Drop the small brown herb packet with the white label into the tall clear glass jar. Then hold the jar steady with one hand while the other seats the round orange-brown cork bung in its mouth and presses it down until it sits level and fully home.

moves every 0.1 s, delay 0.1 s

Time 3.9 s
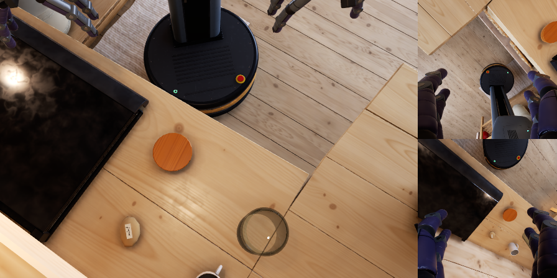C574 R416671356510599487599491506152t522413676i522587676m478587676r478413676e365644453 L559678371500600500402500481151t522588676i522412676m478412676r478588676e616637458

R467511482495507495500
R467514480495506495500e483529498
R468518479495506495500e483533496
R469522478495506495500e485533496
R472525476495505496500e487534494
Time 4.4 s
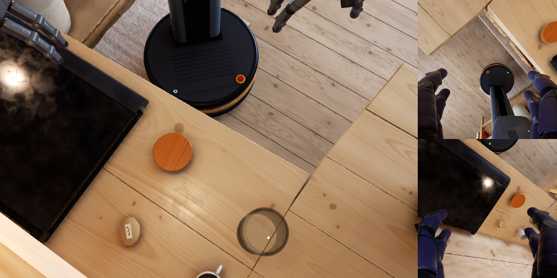C574 R398680345518595476598480496152t522413676i522587676m478587676r478413676e356661452 L559678371500600500402500481151t522588676i522412676m478412676r478588676e616637458

R477527474495505496500e489534490
R482530473496505496500e491535487
R486533471497504496500e494533484
R492534469497502497500e496533482
R498534467496501498500e498532480
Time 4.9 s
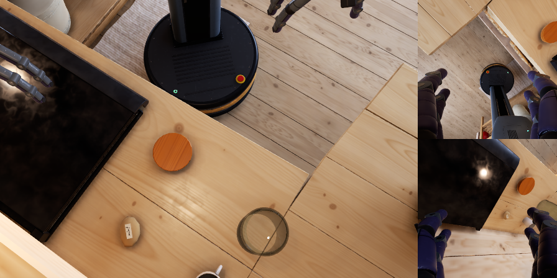C574 R389697329524592468596472491152t522413676i522587676m478587676r478413676e351680444 L559678371500600500402500481151t522588676i522412676m478412676r478588676e616637458

R505533466496501499500e501530476
R512533466496500500500
R517531465496499501500
R522527465496499502500e509522470 Le500500499
R527524465496498502500e511517469
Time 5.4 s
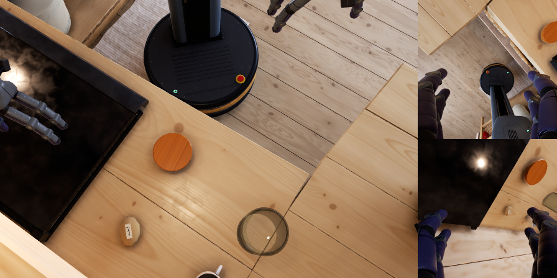C574 R395714310525590463595471493152t522413676i522587676m478587676r478413676e354695430 L559678371500600500402500481151t522588676i522412676m478412676r478588676e616637458

R533522463495497503500e513513468
R536520466495496504500e515511469
R535514469495496505500e516507470
R536511471495496505500e516504473
R536506474494496505500e517504474
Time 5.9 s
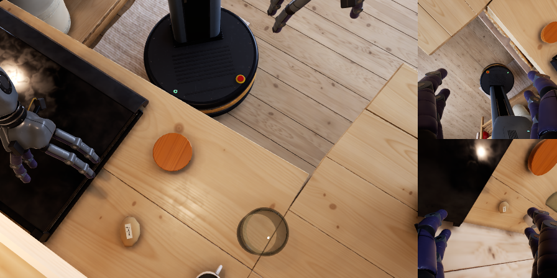C574 R413724291521588458598478503152t522413676i522587676m478587676r478413676e362700412 L559678371500600500402500481151t522588676i522412676m478412676r478588676e616637458

R536504476494496506500e517502476
R534502478494496506500e517498477
R532500480494496506500e515496481
R529498483494496505500e515496482
R526497485495496505500e513496486
